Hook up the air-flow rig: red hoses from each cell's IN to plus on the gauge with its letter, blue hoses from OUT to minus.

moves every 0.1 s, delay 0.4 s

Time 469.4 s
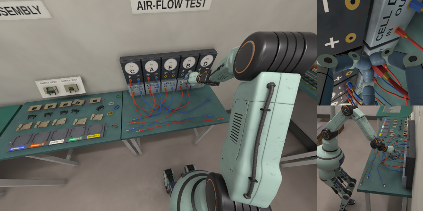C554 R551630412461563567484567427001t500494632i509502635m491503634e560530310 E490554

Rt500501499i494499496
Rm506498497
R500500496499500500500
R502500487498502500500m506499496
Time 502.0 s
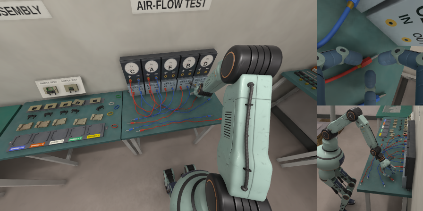C554 R582659408517574565593466514026t500479633i518511632m482511633e560541319 E490554

R500500501498508501500
R500500501498509502500
R500500501498509502500
R500500500498507502500
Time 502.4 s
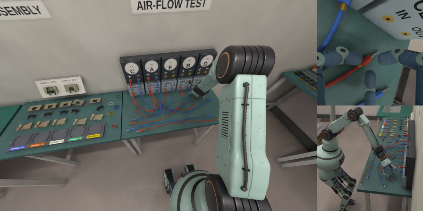C554 R581659408526575561594465503026t500479633i518511632m482511633e557542320 E490554

R500500500498506502500
R500500500499504502500
R500501500499503502500
R500500500
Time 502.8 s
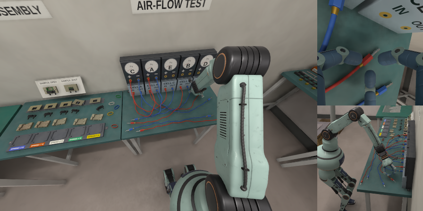C554 R581659409531577556594468492026t500479633i518511632m482511633e555542321 E490554

hold
hold
hold
R506504501t500503499i498499499m502499498
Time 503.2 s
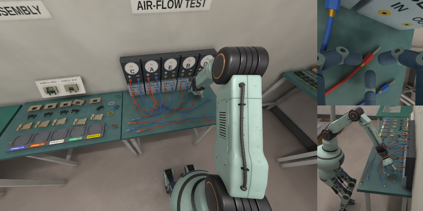C554 R581659409531579553595471488026t500479633i518511632m482511633e555543321 E490554

R511509501501501500500t500505498i496497498m505497497
R513513501t500502499i499499499m502499499
R511514501501500500500t500502499i497498499m503498499
R507515501t500498502i501501502m498501502
R504514500500500500500t500498501
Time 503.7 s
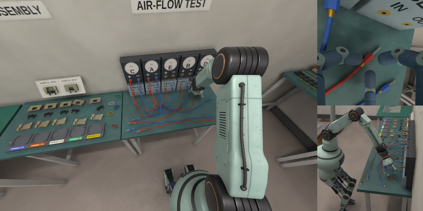C554 R582659409531579553595470488026t500479633i518511632m482511633e555543321 E490554

R501512500499500500500
R500510500
R500506500
R500505500
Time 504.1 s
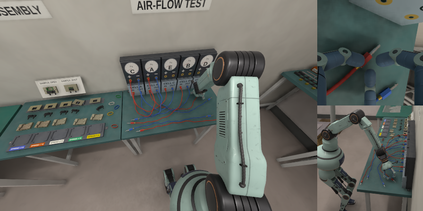C554 R586665410532578554595471486019t500482631i515509631m485509631e558547324 E490554

Rt500505501i495497500m503497500
hold
hold
Rt500505500i495497499m503496500
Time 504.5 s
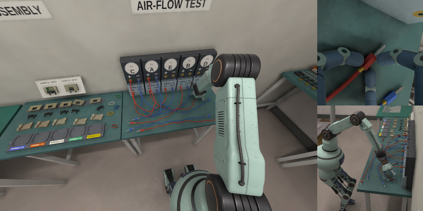C554 R587668410532579553595471486022t500481632i517510633m484510632e558550326 E490554

Rt500505500i495497500m503496500
Rt500499500m499499500
Rt500501499i498499499m501498499
Rt500503497i496498497m504497497
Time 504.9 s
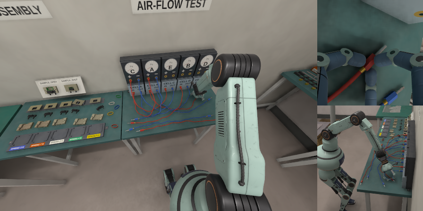C554 R586668410531579553595471487015t500485633i512507633m487509632e558550326 E490554

Ri496498497
hold
R501504501m504496497
hold
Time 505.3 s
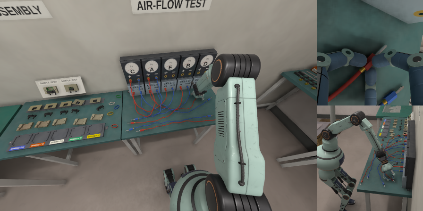C554 R587668410532579553595471487012t500485633i510506633m487508633e558550326 E490554

R501503501i498499500
R501500501
R501495501
R500490501
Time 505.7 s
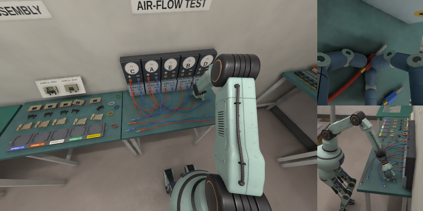C554 R587669410532579553595471486010t500486632i509505631m488509632e558550326 E490554

R500489500i501501501m503496497
hold
R500499500
hold
